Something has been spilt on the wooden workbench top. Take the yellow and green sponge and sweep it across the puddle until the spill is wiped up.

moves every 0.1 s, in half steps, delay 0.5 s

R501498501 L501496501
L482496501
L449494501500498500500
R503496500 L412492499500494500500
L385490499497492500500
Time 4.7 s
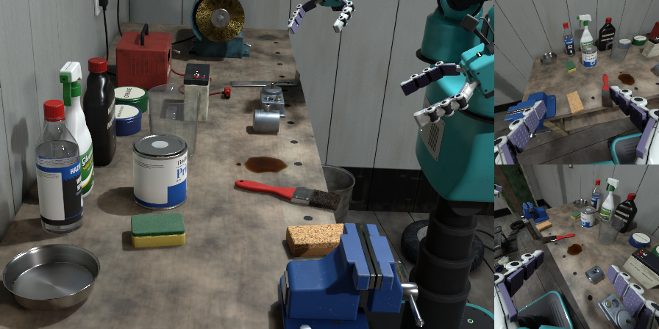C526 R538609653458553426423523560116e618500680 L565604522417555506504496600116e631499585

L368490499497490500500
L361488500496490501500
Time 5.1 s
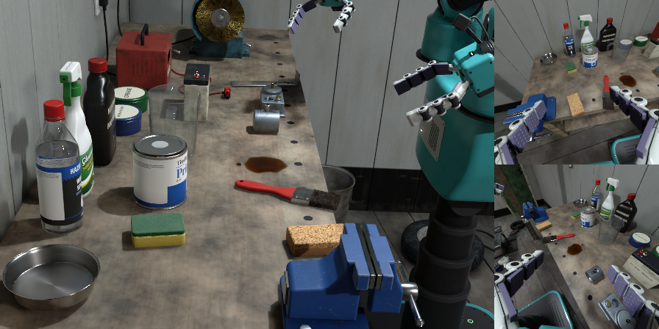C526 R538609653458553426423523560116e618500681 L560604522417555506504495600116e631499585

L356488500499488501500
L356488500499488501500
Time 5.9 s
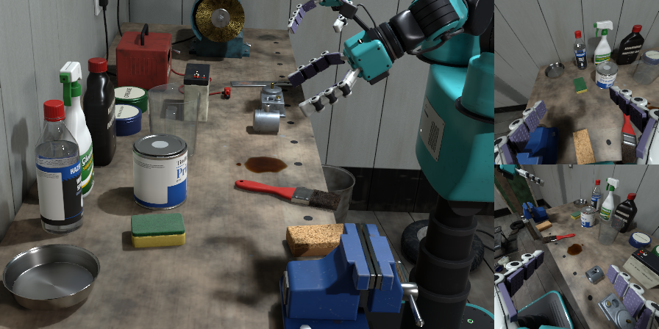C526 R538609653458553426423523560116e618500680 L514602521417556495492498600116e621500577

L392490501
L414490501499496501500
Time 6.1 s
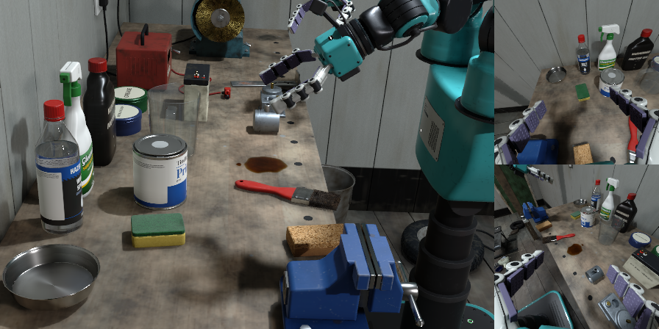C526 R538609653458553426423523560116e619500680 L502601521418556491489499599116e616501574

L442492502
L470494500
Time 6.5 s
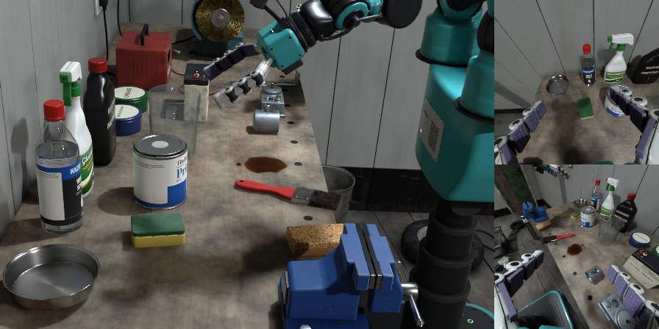C526 R538609653458553426423523560116e619500680 L476600520419556486483500599116e601506570

hold
hold
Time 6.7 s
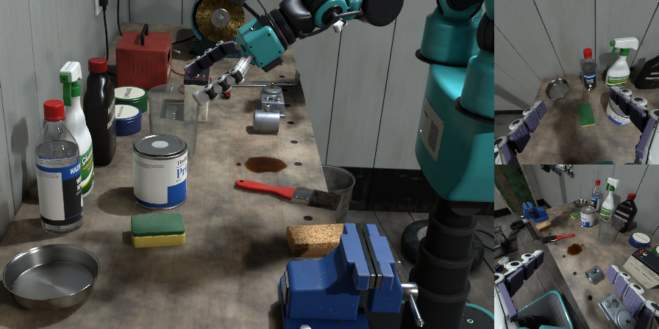C526 R538609653458553426423523560116e619500680 L471599520419556486483500599116e599507569

R501498501
hold
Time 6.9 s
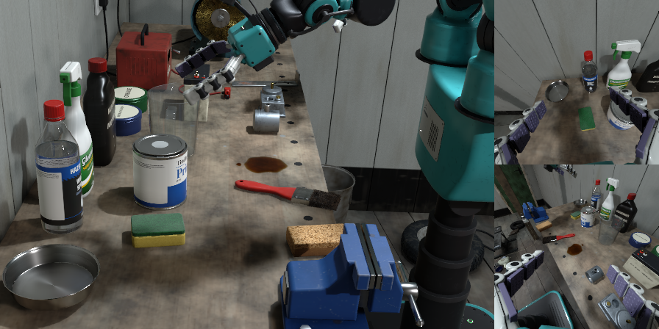C526 R538609653458553426423523560116e619500680 L469599520418556485482500598116e597508569

L504494502
hold
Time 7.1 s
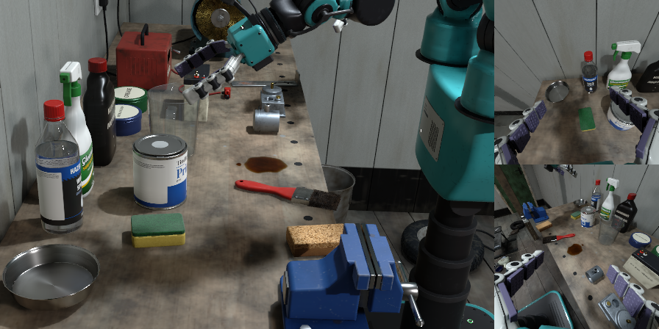C526 R538609653458553426423523560116e619500680 L469599520418556485482500598116e597508569

hold
hold
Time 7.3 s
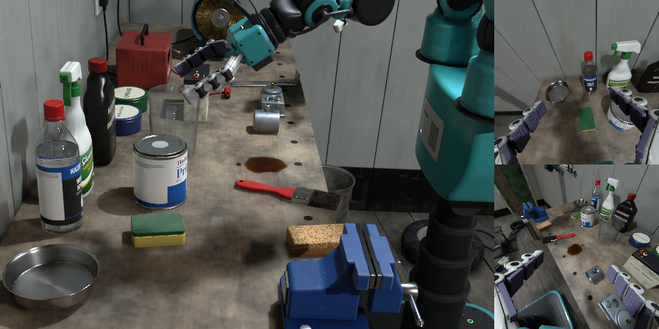C526 R538609653458553426423523560116e619500680 L469599520418556485482500598116e597508569

hold
hold
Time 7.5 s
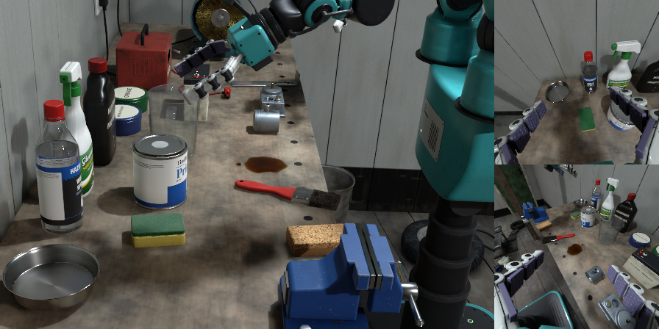C526 R538609653458553426423523560116e618500680 L469599520418556485482500598116e597508569

L503498500
Re510506496 L503504500e499510499
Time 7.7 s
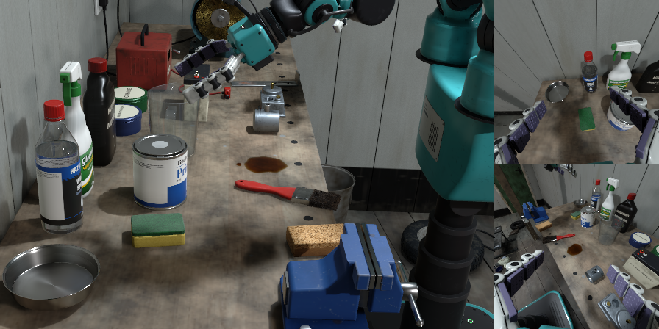C526 R538609653458553426423523560116e618500680 L469599520418556485482500598116e597508569

Re522512491 L503510500e499516499
R503496500e532518487 L503516503e499522499
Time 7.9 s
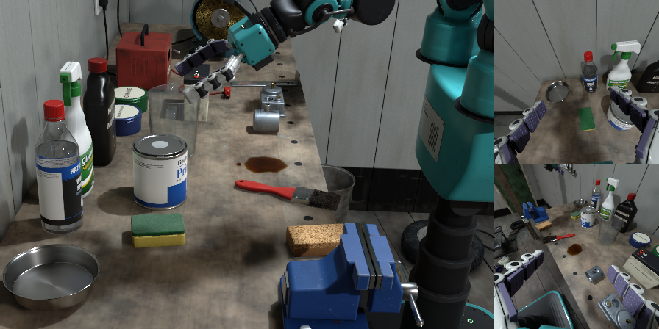C526 R538609653458553426423523560116e618500680 L469599520418556485482500598116e597507569

Re539520486 L503518503e499526499
Re542526483 L503524503e497530500
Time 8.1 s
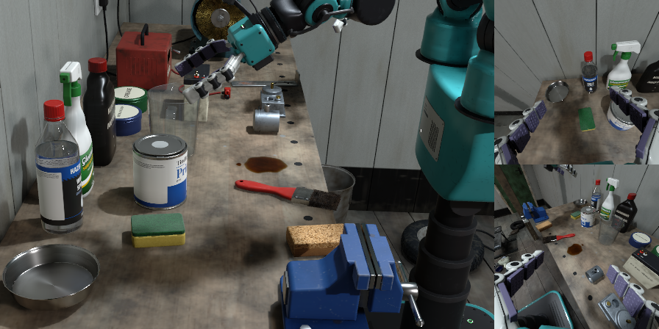C526 R538609653458553426423523560116e618500680 L469599520418556485482500598116e597507569

Re546530482 L503528500e497534500
R501496501e550536481 L503534500e496540498
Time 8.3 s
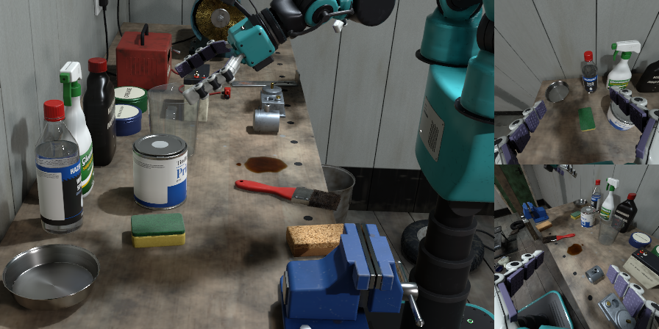C526 R538609653458553426423523560116e619500680 L469599520418556485482500598116e597508569

Re555542480 L503536500e499544499
Re556548478 L501540501e497548500
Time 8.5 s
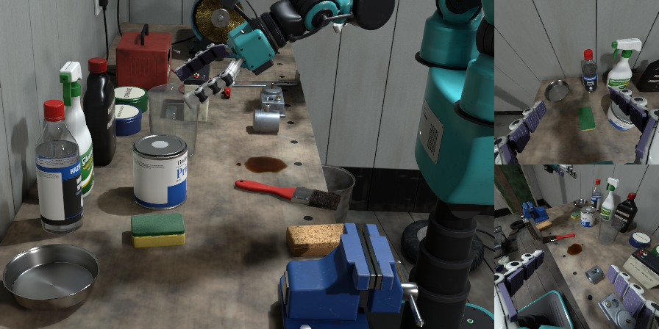C526 R538609653458553426423523560116e623502678 L469602520418556485482500598116e597510569

Re559552478 L501544501e497550500
Re556556478 L501548501e496552498
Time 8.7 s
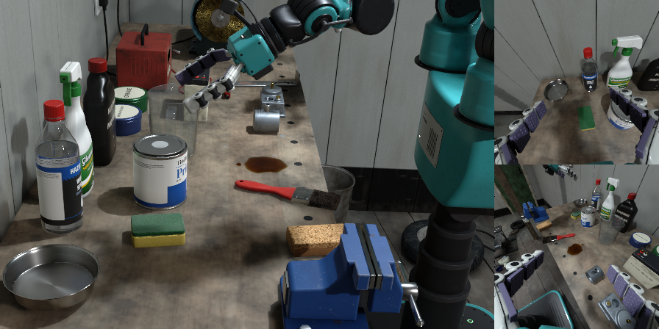C526 R538609653458553426423523560116e625503678 L469604520418556485482500598116e597512569

Re555558480 L503550500e496554498
Re550562481 L503552500e496554498
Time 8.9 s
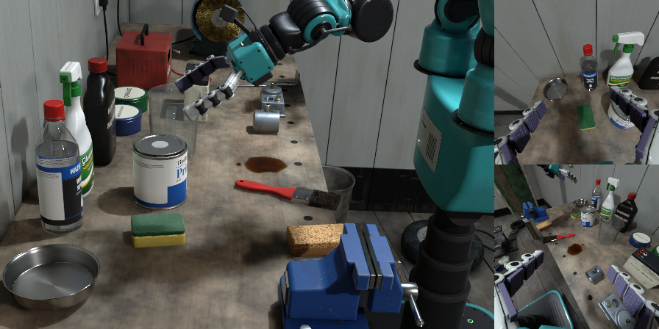C526 R538609653458554426423523560116e630506676 L469607520418556485482500598116e597515569

Re549562482 L504552502e496556498
Re545564483 L503554503e496556498
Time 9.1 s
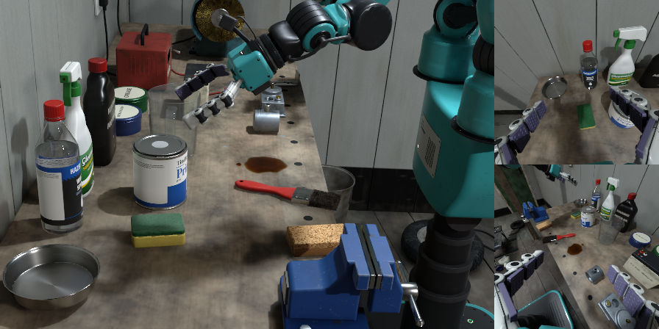C526 R538609653458554427423523560116e635510674 L469611520418556485482500598116e597518569

Re540564485 L501554501e494556497
Re536564486 L501554501e494556497
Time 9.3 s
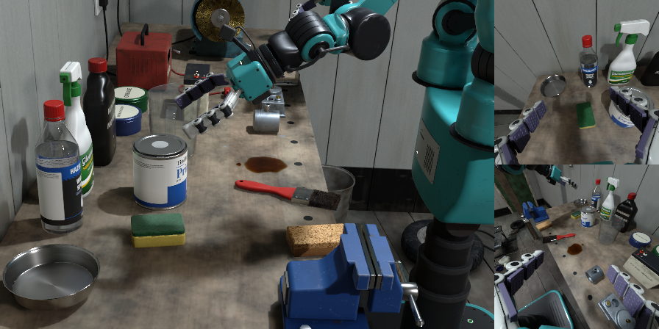C526 R538609653458554427423523560116e640515672 L469615520418556485482500598116e597523569

Re535564487 L501554501e494556497
Re530564489 L501554501e496556498
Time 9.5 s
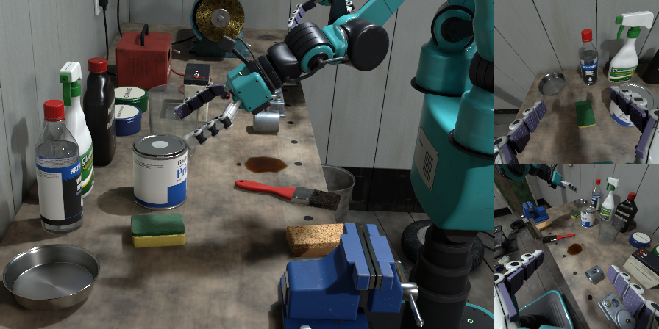C526 R538609653458554427423523560116e645520671 L469620520418556485482500598116e597527569

Re527564488 L501552501e496556498
Re524564491 L501550501e499554499
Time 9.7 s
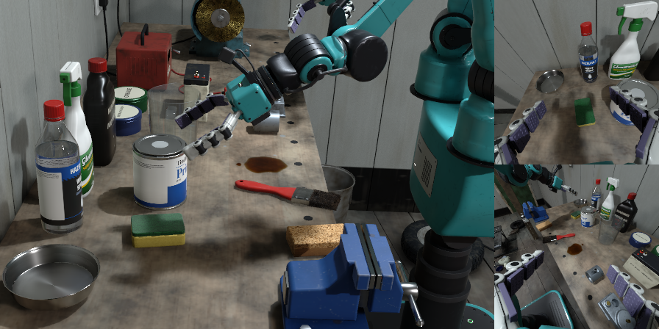C526 R538609653458554427423523560116e649525669 L469625520418556485482500598116e597532569

Re522562491 L504546502e500554500
Re520562492 L504544502e501552501
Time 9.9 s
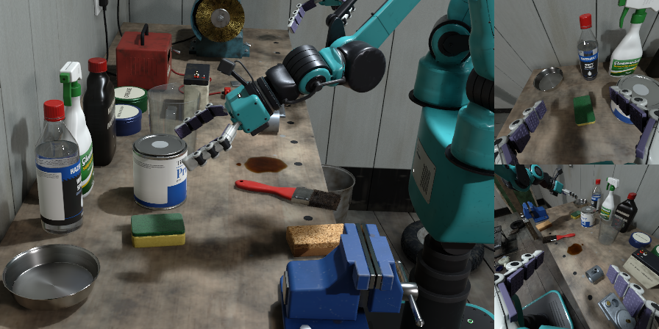C526 R538609653458554427423523560116e654533667 L469631520418556485482500598116e596539569

Re517560492 L504540502e504552502
Re514556495 L501536501e504550502
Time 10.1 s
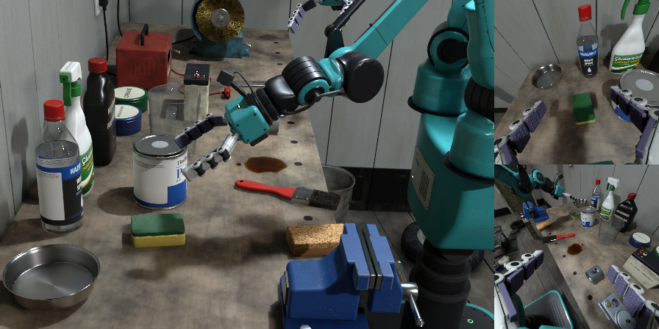C526 R538609653458554427423523560116e656536666 L469635520418556485482500598116e596541569

Re510548496 L501532501e501542501
Re506538497 L501528501e500536500
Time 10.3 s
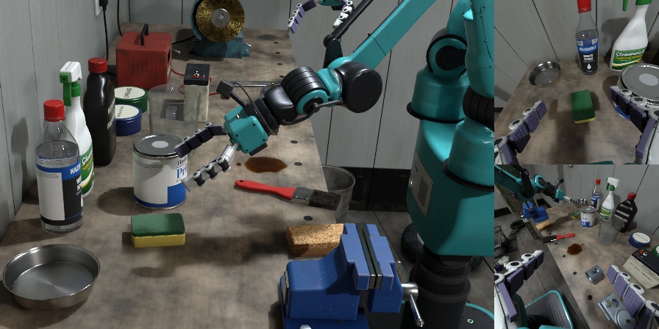C526 R538609653458554427423523560116e658542666 L469639520418556485482500598116e596546568

R503500503e504530499 L501524501e499530499
Re501524499 L501520501e496524498
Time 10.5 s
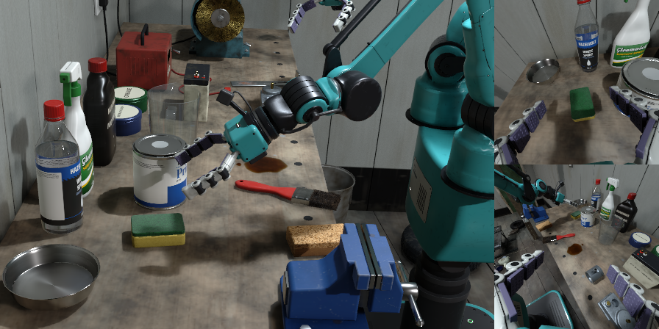C526 R538609653458554427423523560116e660547665 L469643520418556485482500598116e596550569

L501514501e496520498
L501510501
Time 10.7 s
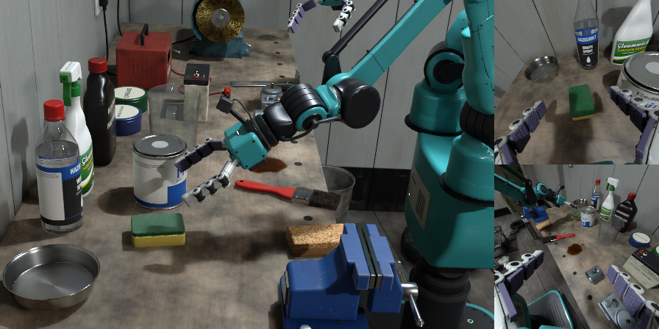C526 R538609653458554427423523560116e662552664 L469646520418556485482500598116e597554569

R503498500
hold
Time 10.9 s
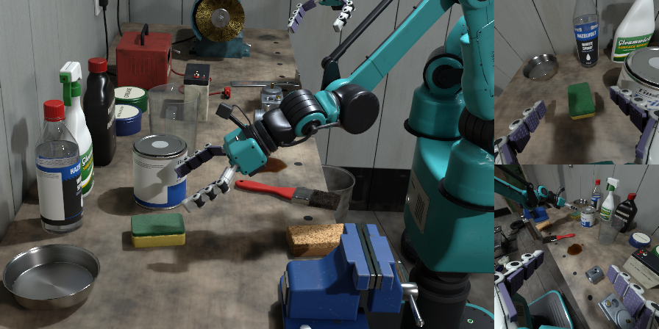C526 R538609653458554427423523560116e663556664 L469649520418556485482500598116e597558569

hold
hold
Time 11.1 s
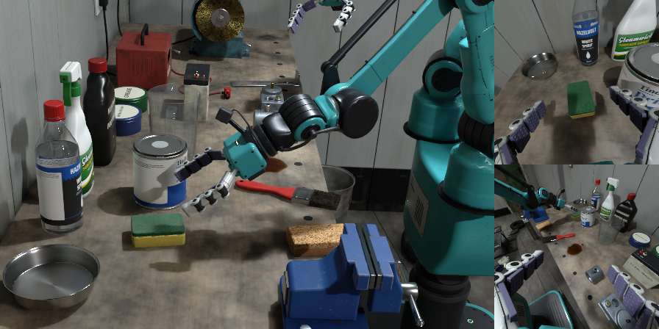C526 R538609653458553427423523560116e663558664 L469651520418556485482500598116e597560569

L492518500500500500480
L477538499
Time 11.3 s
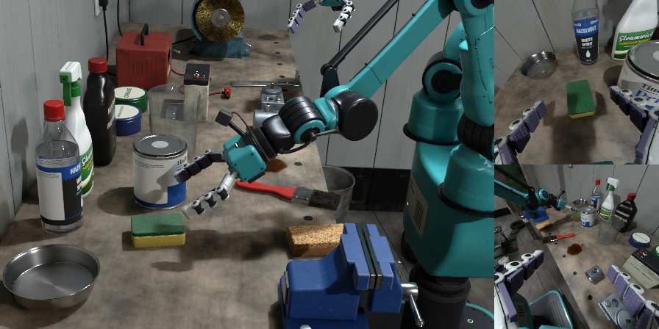C526 R538609653458553426423523560116e664559664 L469652520418556485482500598116e597561569

L465554497
L461556495
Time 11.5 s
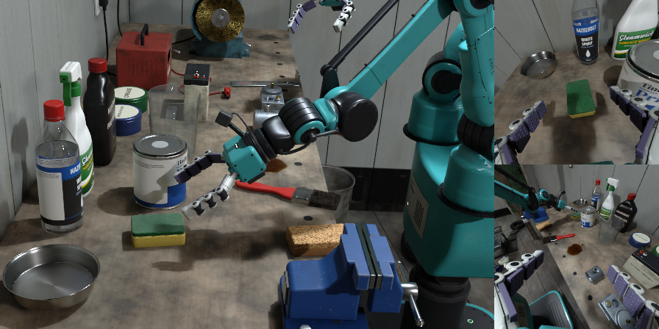C526 R538609653458553426423523560116e664560664 L469652520418556485482500598116e597561569

L468548494
L476538495500500500460
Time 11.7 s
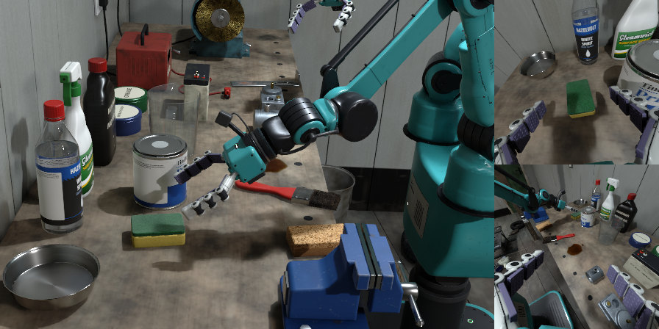C526 R538609653458553426423523560116e664560664 L469652520418556485482500598116e597561569

L486524497500500500460
L494512500500500500460
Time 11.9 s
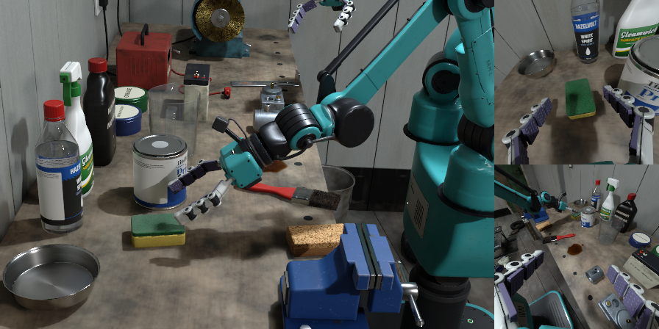C526 R538609653458553426423523560116e664560664 L467656520418556485482500598096e594563568

hold
hold
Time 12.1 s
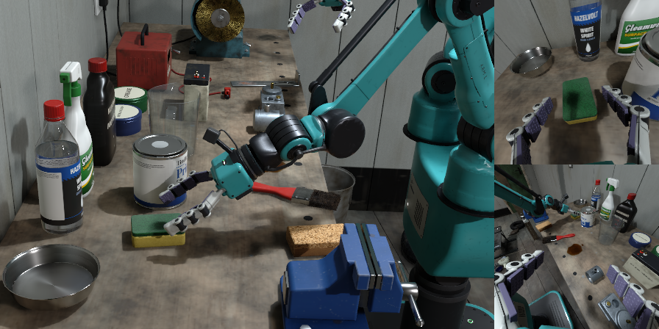C526 R538609653458553426423523560116e664560664 L462662519418556485482500598096e587567565

hold
hold
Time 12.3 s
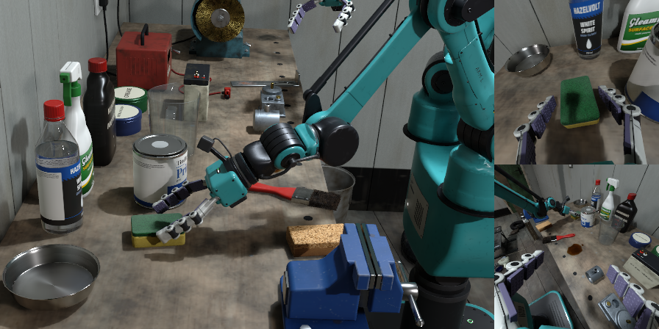C526 R538609653458553426423523560116e664560664 L461665519418556485482500598074e586568564

hold
L521478497
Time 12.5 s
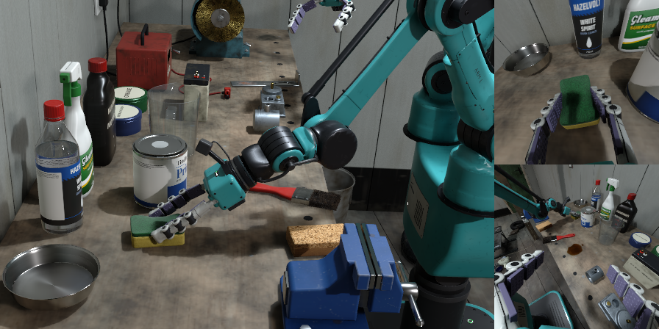C526 R538609653458553426423523560116e664560664 L461666519418555485482500598049e585569564

L547456498
L579442512500504500500
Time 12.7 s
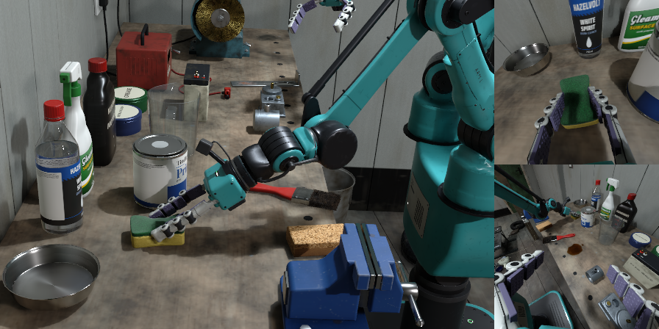C526 R538609653458553426423523560116e664560664 L461666519418555485482500598047e584569564

L605438534500510500500
L615450557499516499500
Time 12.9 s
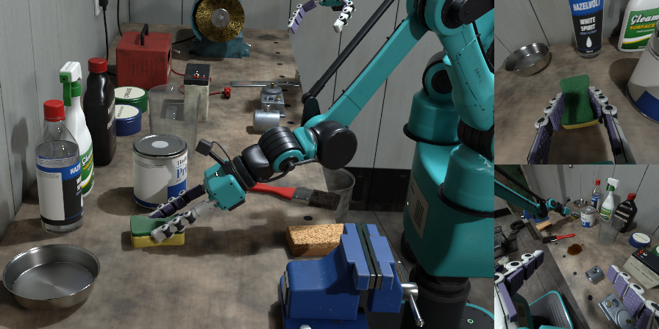C526 R538609653458553426423523560116e664560664 L460666519418555485482500598047e584569564

L617462572499520499500
L612474587499524499500
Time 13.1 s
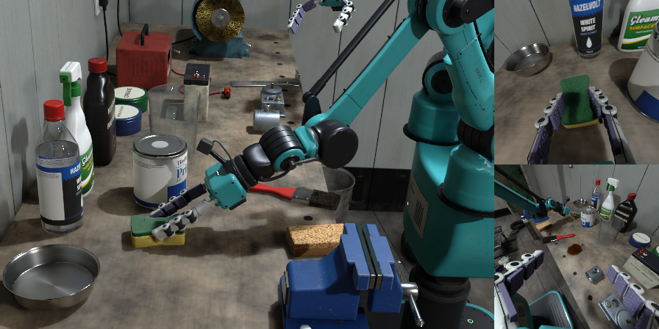C526 R538609653458553426423523560116e664560664 L462664518418556485482500598047e585569564

L609482595500526500500
L605488605500526500500
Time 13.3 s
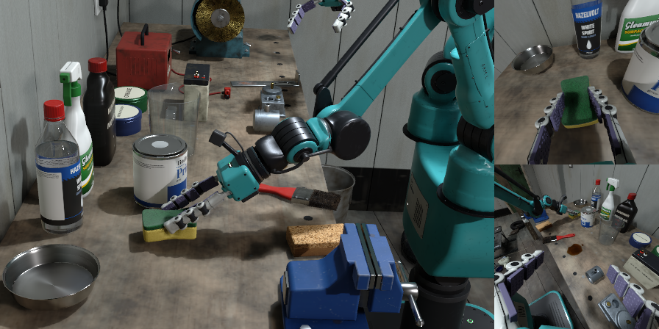C526 R538609653458553426423523560116e664560664 L469660519418556486483500599047e591565566

L599492610501528499500
L591496617501528499500
